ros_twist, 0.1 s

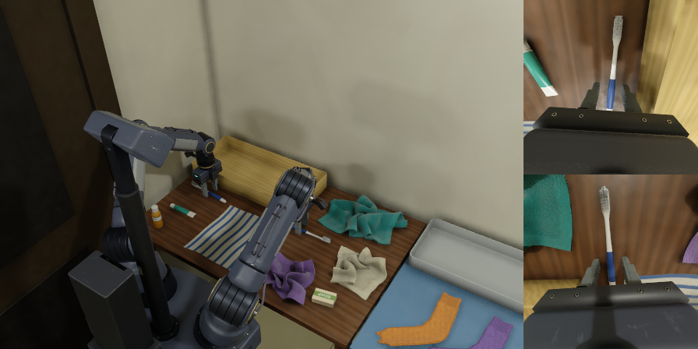R 570 -100 26, 0 0 -100, -100 -5 0, 40. L 555 306 26, 0 0 -100, 99 -11 0, 40. Base. Camera -607 -828 1376, 62 47 -63, 57 -82 -5

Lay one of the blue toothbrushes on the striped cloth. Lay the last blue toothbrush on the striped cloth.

right_twist: {linear: {x: -0.001, y: 0.004, z: -0.036}, angular: {x: 0.00, y: 0.00, z: 0.00}}
right_gripper: {position: 0.040}
left_twist: {linear: {x: -0.001, y: 0.000, z: -0.036}, angular: {x: 0.00, y: 0.00, z: 0.00}}
left_gripper: {position: 0.040}
cmd_vel: {linear: {x: 0.000, y: 0.000}, angular: {z: 0.00}}
